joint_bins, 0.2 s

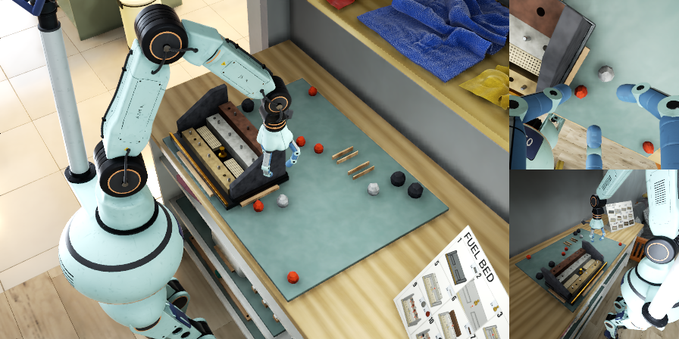R joints 14 14 121 4 40 72, 386 -87 166, 0 2 -100, 3 -100 -2, 56, tips 0 -36 147, 31 18 146, -31 18 146. Torso joints 309. Base. Camera -273 -1142 1436, 34 61 -72, 85 -53 -5

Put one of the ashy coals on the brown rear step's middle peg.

133 144 129 126 111 122 102 128 128 128 128 128 128 128 128 128 128 128 128 128
